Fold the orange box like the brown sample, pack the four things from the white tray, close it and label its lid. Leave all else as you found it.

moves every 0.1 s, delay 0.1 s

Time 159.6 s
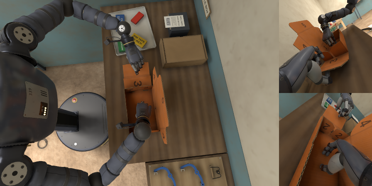C576 R502721277501600498505501600031t512520624i523565624m506567625r490541564l478539558e454692196 L494708332517589458466546582027t517482606i516424607m506456575r490460566l478461559e408672403

Rr500500498 L506478476507500503500
Rt504509499l501501498 L507479473508500504500
Rr500500498 L508480471508500504500
L508485469510500505500
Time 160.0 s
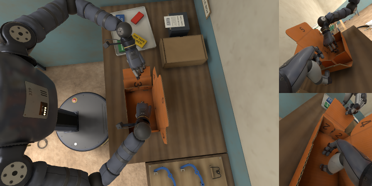C576 R502721277501600498505502600031t512519624i523564624m506568624r490541562l479540556e454692196 L495698322514593467464536586027t516482606i516424607m506456575r490460566l478461559e416667403

Rt504510499i500503501r500501498l500500499 L508489466512500505500
Rt504512499i500502501m500499500l500501498 L508492466511500505500
Rt504513499r500501498 L508495466510500505500
Rr499501497l500501498 L507499468507499503500
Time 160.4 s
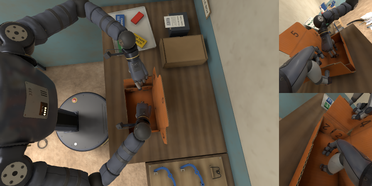C576 R502721277501600499505501600031t512520624i523565624m506567624r490542560l479541554e454692196 L497693308507598482463519591027t516482606i516424607m506456575r490460566l478461559e431664396

Rl500501498 L506499472504499502500t501500500
Rt504511499 L505492483502500501500
Rt504510499 L504483494501500501500t501501500
Rt504509499i500503500m500501500r500500501l500499501 L503478502e506486501
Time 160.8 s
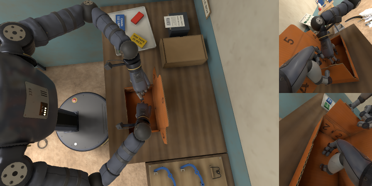C576 R502721277501600499505501600031t512520624i523565624m506567624r490542558l478542552e454692196 L498690299505599488462512592027t516482606i516424607m506456575r490460566l478461559e442663388

Ri500503501 L503478505
Rt504508500r500499502l501499502 L503487505
Rt504511499i500501501m500499500 L503496502
Rt504514499i500500501m500498500r500500499l501500500 L503501501
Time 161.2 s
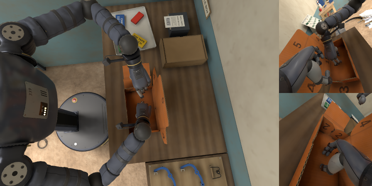C576 R502721277501600499505501600031t512520624i523565624m506567624r490542559l478541554e454692196 L498682300504599489462512592028t516483606i516424607m506456575r490460566l478461559e443659389

Rr500501498l500501498
Rt504514499
Rt504511499i500502500m500501500r500501498
Rt504510499i500503500m500502500r500500499 L504503501
Rt504508500r500499501l501499501
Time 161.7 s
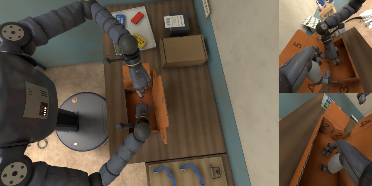C576 R502721277501600499505501600030t512520624i523565624m506566624r490542557l478541552e454692196 L498682300504599488462512592028t516483606i516424607m506456575r490460566l478461559e443658389

Rt503507500i500503501m500502501r500499503l501499502 L504503501
Rt504508500r500499503l501499503
Rt504509499i500502501m501500500
hold
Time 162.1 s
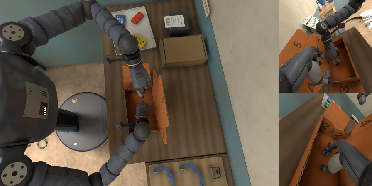C576 R502721277501600498505502600031t512520624i523565624m506567624r490541560l479540554e454692196 L498682300504599488462512592028t516483606i516424607m506456575r490460566l478461559e443659389

Rm500501500 Lt500500501i500499502
Rl500500499 Lt501504508i500493510m500499511
Lt501513516i502482517m499486535
Lt497524516i505476514m499463547
Lt498524508i505482506m500443537
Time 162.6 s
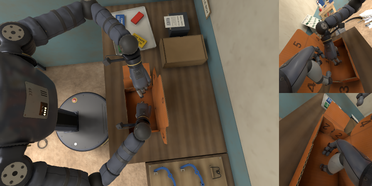C576 R502721277501600499505501600031t512520624i523565624m506568624r490541560l479540554e454692196 L498682300504599488462512592037t517487615i516415619m506455589r490460566l478461559e443659389

Lt499515501i506493501m501456516
Lt500507499i504496500m501474502
Lm501488499
hold
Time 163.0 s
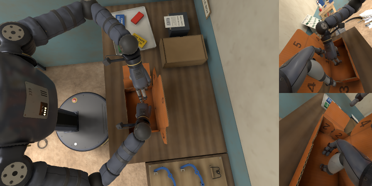C576 R502721277501600499505501600031t512520624i523565624m506568624r490541560l478540554e454692196 L498682300504599488462512592096t516510623i523396625m506401625r490460566l478461559e443659389

Lt500501500
Rt504513499i500501501m500498500r500501499
Rr500501498l500501498
Rr500501497 Lt500496501i500504500m500505500
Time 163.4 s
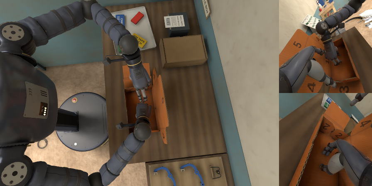C576 R502721277501600499505501600031t512520624i523565624m506567624r490541560l478540554e454692196 L498682300504599488462512592096t515512623i524396625m506394625r490460566l478461559e443659389

Rt504512499 Lt500488501i500512500m500513500
Rt504510499i500502500m500501500 Lt500487501i500510500m500513500
Rt504509499i500503500m500502500r500500501l501500501 Lt500488501i500506499m500513501
Rt504508500i500504501r500499502 Li500508499m500513500
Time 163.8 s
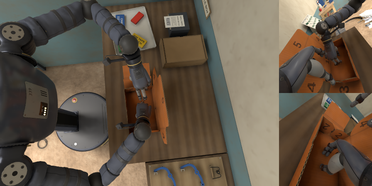C576 R502721277501600499505501600030t512520624i523565624m506566624r490542557l478541552e454692196 L498682300504599488462512592082t515503625i524407626m506405625r490460566l478461559e443659389

Ri500503501r500499503l501499502 Lt500496498i500511499m500512500
Rt504512499i500501501m500499500r500500501 Lt500492499i500511500m500510500
Rt504513499i500500501r500501499l500500499 Lt500490500i500505500m500505500
Rr500501498 Lt500499500m500501500
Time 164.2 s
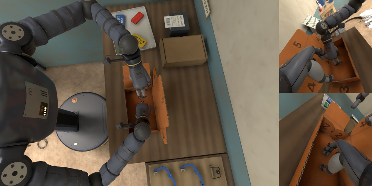C576 R502721277501600499505501600031t512520624i523565624m506567624r490541560l479540554e454692196 L498682300504599488462512592060t515494624i524418625m506419625r490460566l478461559e443659389

Ri500501501r500501497 Lt500491500i500507500m500505499r500500499l501500499
Rt504511499i500502500m500501500l500501499 Lt500498500i500503500m500501500r500501500l501500500
Rt504509499i500503500r499500500 Lt500496500r500500501
Rt504508500m500502501r500499502l500500501 Lt500492499i500503500m500503500r500500499
